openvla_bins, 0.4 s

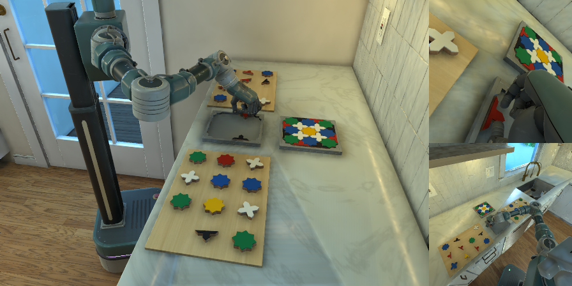R 113 -99 1175, 1 82 57, 98 10 -16, 10, tips 18 29 106, 18 65 108, 7 44 74, -10 41 66, -22 39 59. Base. Camera 610, -1 -82 -57

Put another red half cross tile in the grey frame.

132 83 151 128 114 119 30 128 128 128 128 128 128 128 128 128 128 128 128 129 128 129 128 128 128
